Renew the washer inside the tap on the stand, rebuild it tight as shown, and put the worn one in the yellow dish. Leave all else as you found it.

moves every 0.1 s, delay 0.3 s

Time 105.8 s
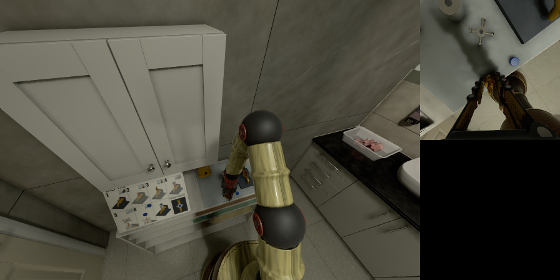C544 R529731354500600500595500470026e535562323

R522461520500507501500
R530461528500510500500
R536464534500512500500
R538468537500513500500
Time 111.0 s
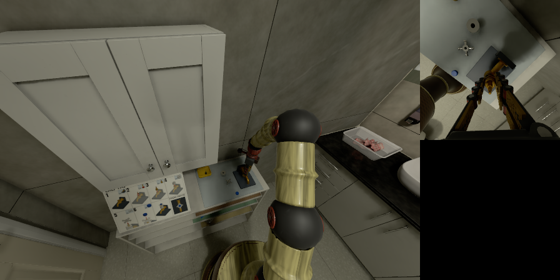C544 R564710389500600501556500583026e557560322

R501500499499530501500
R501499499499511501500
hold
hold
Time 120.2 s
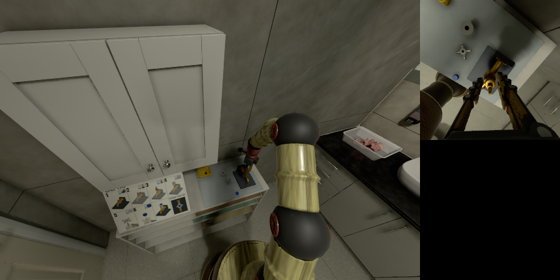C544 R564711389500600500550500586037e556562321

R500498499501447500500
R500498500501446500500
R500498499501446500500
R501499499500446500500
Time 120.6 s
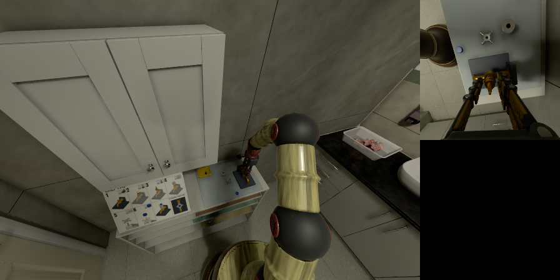C544 R564711389500600500473500596037e556563320

R501499499500446500500
R500499499500446501500
R500498499500447501500
R501498499501447500500
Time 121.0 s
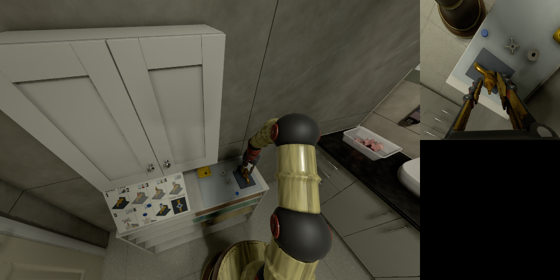C544 R564710389500600500412500547037e556562320

R501499498501446500500
R500499498501446500500
R500498499501446500500
R500498499501446500500
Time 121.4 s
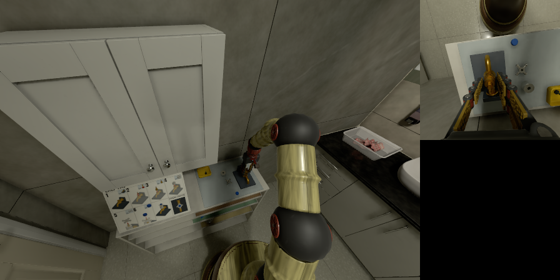C544 R564710389499600500402499479037e557563320

R500498499500446500500
R500499499500447500500
R500499499501447500500
R500499499501446501500
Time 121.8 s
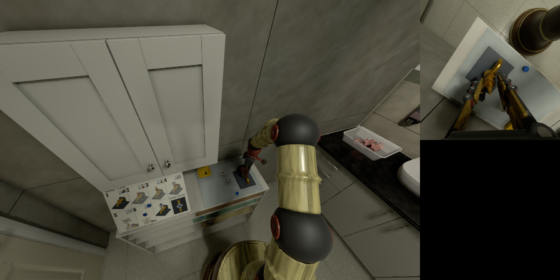C544 R564711389500600500457500410037e556563320

R501498499501450500462
R501498499500469500500
R500498499500488500500
hold
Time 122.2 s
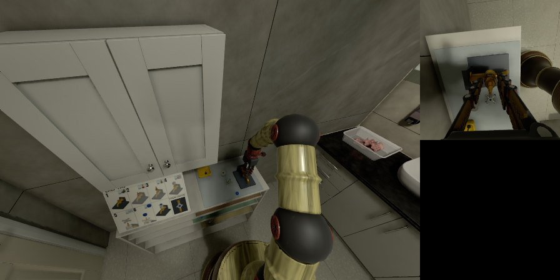C544 R564711389499600500535500406037e556563320

hold
hold
hold
hold
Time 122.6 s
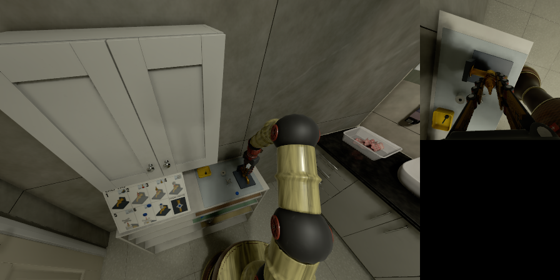C544 R564711389500600500560500420027e556563320

R500498499500523500500
R500498499500545500500
R500498499500553500500
R500498499500554500500
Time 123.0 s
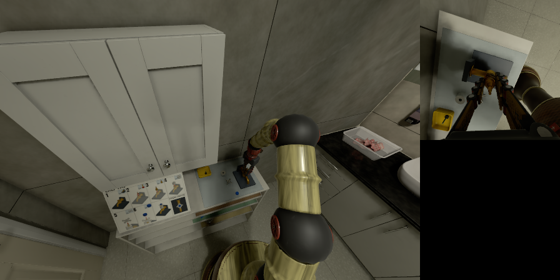C544 R564711389500600500560500420026e556563320

R500498499499554500500
R500498499499554500500
R500498499499554500500
R500498499499554500500
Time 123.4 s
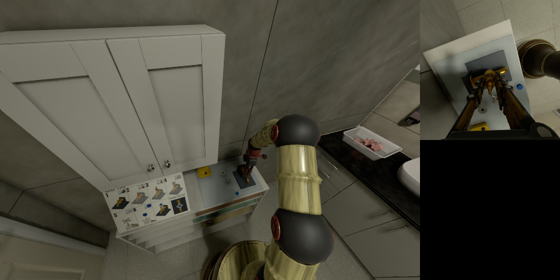C544 R564711389500600501491500400026e556563319

R500498499499554500500
R500498499499554500500
R500498499499553501500
R500498499499553501500
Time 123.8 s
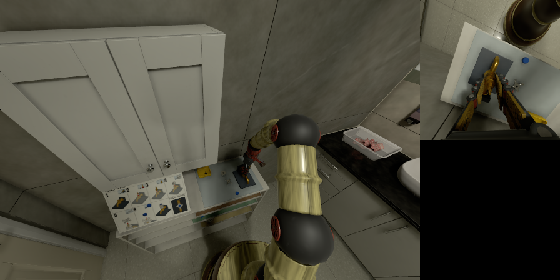C544 R564711389500600501422500437026e556563319

R500498499499554501500
R500498499499554501500
R500498499499554501500
R499498499499554500500
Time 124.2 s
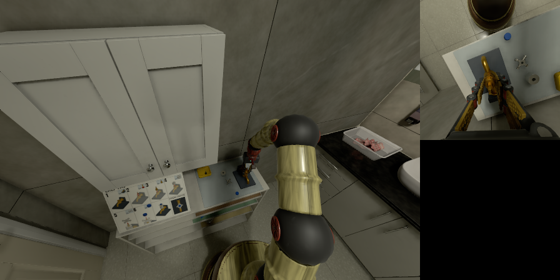C544 R564711389500600501401500512026e556563319

R499498499499554500500
R499498499499554500500
R499498499499554500500
R499498499499554500500
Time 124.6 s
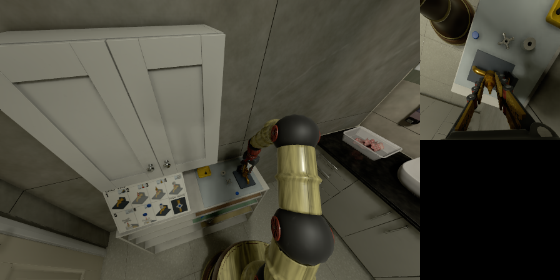C544 R564711389500600500440500580026e556563320

R499498499499554500500
R499498499499554500500
R499498499499554501500
R499498500499554501500
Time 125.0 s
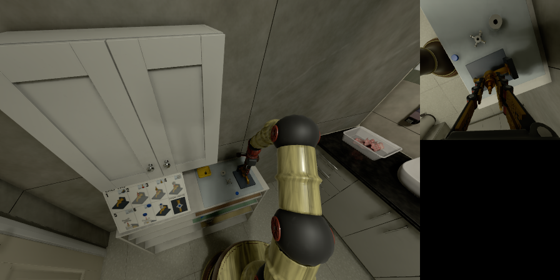C544 R564711389500600501507499600026e556563319

R499498500499554501500
R499498500499550501511
R499498500500531501500
R500498500500511501500
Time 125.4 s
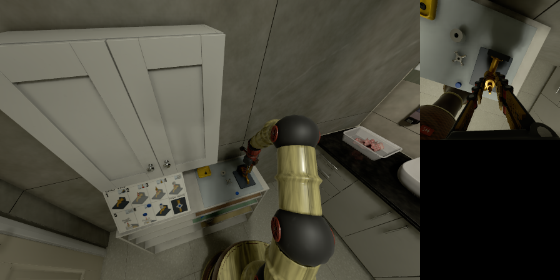C544 R564711389500600501583499556026e556563319

hold
hold
hold
R500498498500500500500
